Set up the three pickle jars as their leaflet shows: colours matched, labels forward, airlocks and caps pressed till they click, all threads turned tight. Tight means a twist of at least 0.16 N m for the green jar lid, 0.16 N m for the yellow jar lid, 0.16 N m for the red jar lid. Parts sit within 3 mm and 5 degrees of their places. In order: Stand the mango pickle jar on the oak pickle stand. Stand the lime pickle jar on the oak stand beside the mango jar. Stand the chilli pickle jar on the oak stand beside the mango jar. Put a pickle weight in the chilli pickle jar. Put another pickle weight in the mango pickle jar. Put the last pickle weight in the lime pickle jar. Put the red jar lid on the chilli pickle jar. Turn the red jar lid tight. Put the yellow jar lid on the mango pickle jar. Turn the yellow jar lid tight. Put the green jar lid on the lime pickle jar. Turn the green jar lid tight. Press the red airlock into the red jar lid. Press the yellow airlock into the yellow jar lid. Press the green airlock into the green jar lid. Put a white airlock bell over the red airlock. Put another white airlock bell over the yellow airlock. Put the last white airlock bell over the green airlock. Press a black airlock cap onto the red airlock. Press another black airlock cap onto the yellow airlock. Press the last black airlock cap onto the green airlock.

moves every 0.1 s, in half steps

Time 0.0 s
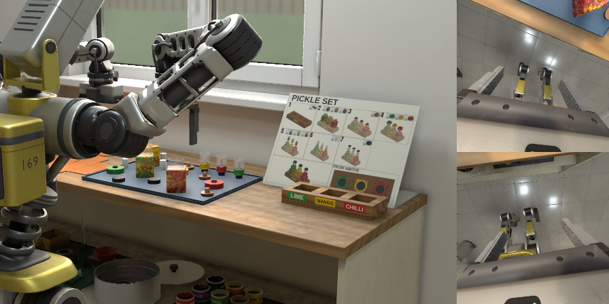C513 R464588654500600500588500453110e500525592 L414595713500600500588500453110e344549723

hold
R500496500 L500496500
R500482500e500482500 L500482500e500482500
R500466500e500464500 L500466500e500464500
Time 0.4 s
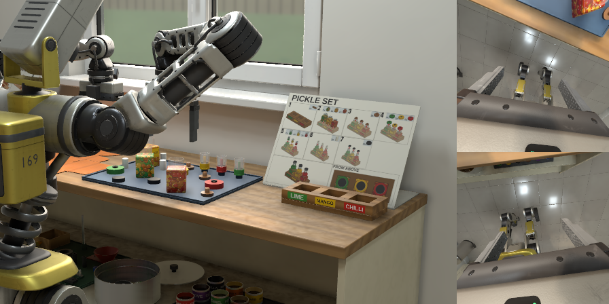C513 R464585654500600500588500453110e500524591 L414592713500600500588500453110e344548723

R500454500e500456500 L500454500e500456500
R500448500e499456498 L500448500e502454499
R500450500e499456498 L500450500e502456499
R500458500e500458500 L500458500e500458500
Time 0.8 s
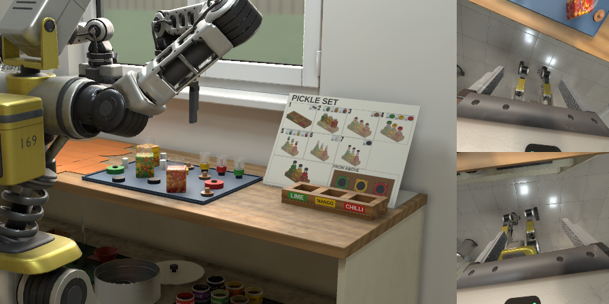C513 R464574654500600500588500453110e500514591 L414581713500600500588500453110e344538723

R500460500e500458500 L500460500e500458500
R500460500e500458500 L500458500e500458500
R500464500e501460502 L500464500e500460500
R500478500e502468503 L500480500e499470503
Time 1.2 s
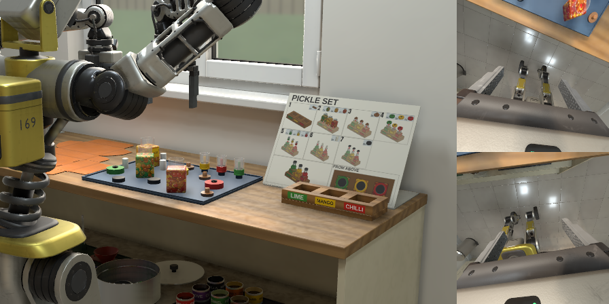C513 R464566654500600500588500453110e500505591 L414573713500600500588500453110e344529723

R500494500
hold
hold
hold
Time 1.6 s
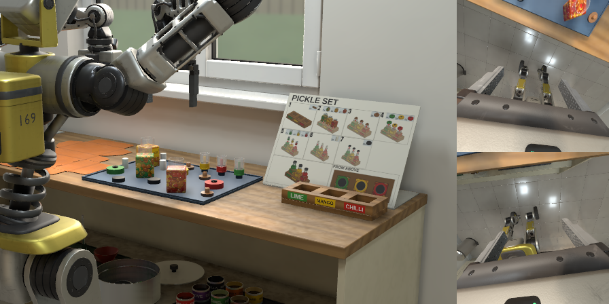C513 R464566654500600500588500453110e500503592 L414573713500600500588500453110e344527723

hold
B500500498
B500500491
B500500479
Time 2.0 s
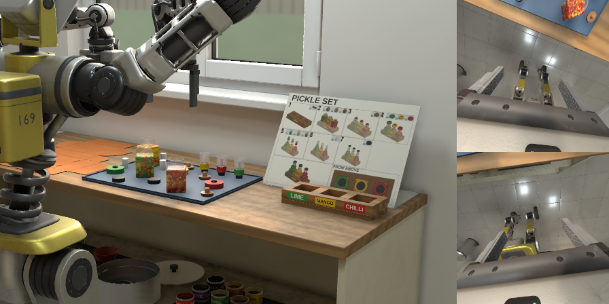C513 R465566652500600500587500451110e500503590 L416573712500600500588500452110e345527724

B500500467
R502500499 B499500457
L502500499 B499500448
R501500497 B500500439
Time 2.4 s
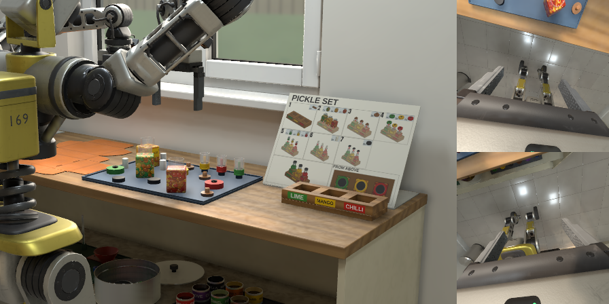C513 R469566641500600500580500440110e496503576 L429573707500600500580500440110e359527728

B500500432
L502500499 B499500428
B499500425
B499500423
